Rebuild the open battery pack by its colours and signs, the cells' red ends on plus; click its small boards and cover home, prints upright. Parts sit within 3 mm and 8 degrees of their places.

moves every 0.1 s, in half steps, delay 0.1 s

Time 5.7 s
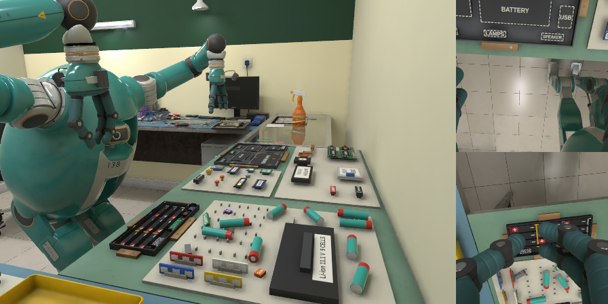C514 R435528412503600507534493594012t500485646i512514647m488514647e368490377 L491528563500600500470500405126t500575645i512426647m488426647e461488630

R515510480505504498500e498512496
R515512480505504498500e498512496
R517512479505504498500e500514496
R517514479505504498500e500514496
R517516479506504499500e502516495
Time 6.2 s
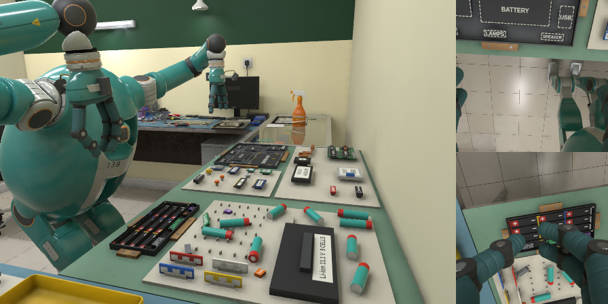C514 R439531406505599512538487592012t500485646i512514647m488514647e368493376 L491528563500600500470500405126t500575645i512426647m488426647e461488630

R519518479508504499500e505514496
R521520478507502497500e507518495
R523520479505502498500e508518494
R523520479505502498500e513520494
R524522481505502498500e511516495
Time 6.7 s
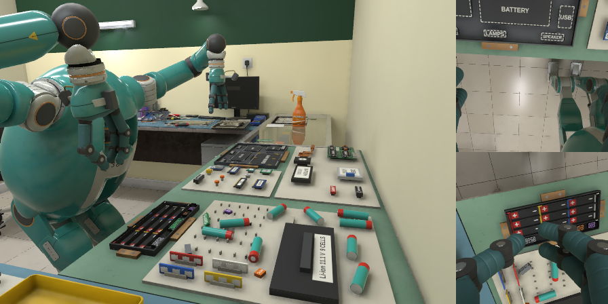C514 R445536400507598518540480589012t500485646i512514647m488514647e370498374 L491528563500600500470500405126t500575645i512426647m488426647e461488630

R524526481506502499500e513518494
R524526481506502499500e515516495
R525526482505500498500e515518495
R526528484504500498500e520518496
R529526487504500500500e524516496
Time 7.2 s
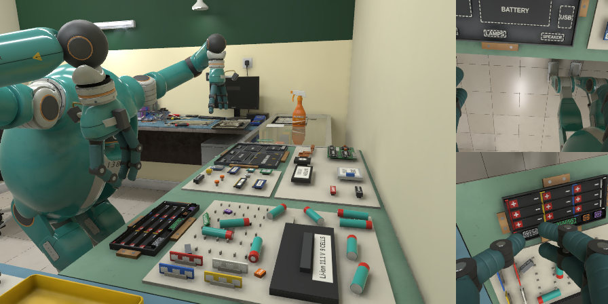C514 R452543395509597524541475588012t500485646i512514647m488514647e374502373 L491528563500600500470500405126t500575645i512426647m488426647e461488630

R529528487504498500500e527512497
R529528487e525508498
R527528488502498499500e523506498
R527526488500498500500e526502500
R527524488498498501500e526504500
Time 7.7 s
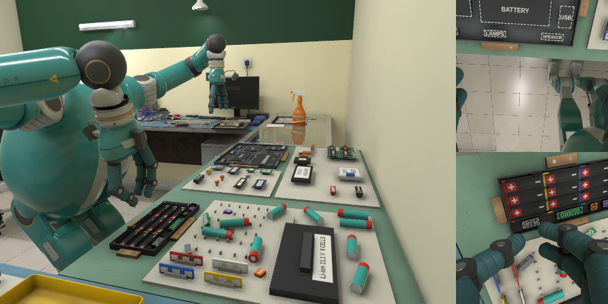C514 R460550391508596526539473588012t500485646i512514647m488514647e381505372 L491528563500600500470500405126t500575645i512426647m488426647e462488630

R528522490498496501500e529502501
R526524491498496501500e527498501
R526522489496496502500e528494503
R523518488496496502500e526490504
R523516488496496502500e526492504
